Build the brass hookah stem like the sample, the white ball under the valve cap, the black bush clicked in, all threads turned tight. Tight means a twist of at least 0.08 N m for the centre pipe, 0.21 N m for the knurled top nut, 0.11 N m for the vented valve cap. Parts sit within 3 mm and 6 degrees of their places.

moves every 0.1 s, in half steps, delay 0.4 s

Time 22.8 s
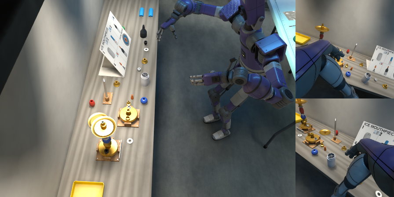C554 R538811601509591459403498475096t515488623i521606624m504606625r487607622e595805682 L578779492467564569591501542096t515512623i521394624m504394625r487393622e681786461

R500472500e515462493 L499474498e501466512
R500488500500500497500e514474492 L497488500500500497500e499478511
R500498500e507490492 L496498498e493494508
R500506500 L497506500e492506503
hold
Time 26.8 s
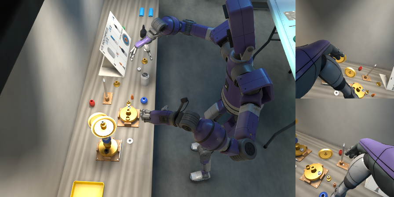C554 R494798537503591458400500494096t515488623i521606624m504606625r487607622e569790602 L511766423482564574597500523096t515512623i521394624m504394625r487393622e607774376

B536539486
B536539485
B535537486
B534536486
B532534488
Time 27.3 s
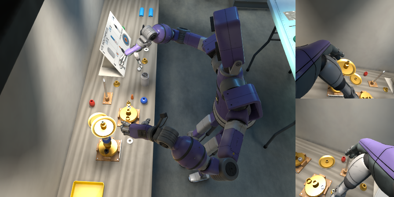C554 R479798521500591458400500499096t515488623i521606624m504606625r487607622e558790582 L490766406486564575598500518096t515512623i521394624m504394625r487393622e583774354

B531533488
B529531489
B527529489
B525527490
B523525490
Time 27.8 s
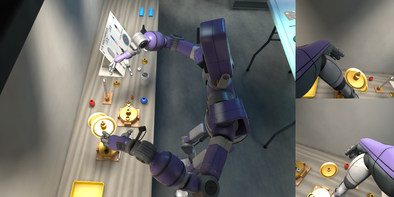C554 R466798508498591458400500504096t515488623i521606624m504606625r487607622e547790564 L471766392490564576599500513096t515512623i521394624m504394625r487393622e561774336

B521523491
B520522492
B518519494
B516517494
B513514495
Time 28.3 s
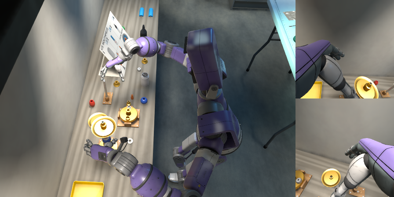C554 R454799497497591458400500508096t515488623i521606624m504606625r487607622e538790551 L455766382493564576600500509096t515512623i521394624m504394625r487393622e544774322

B510511496
B508508497
B506506497
B503504498
hold
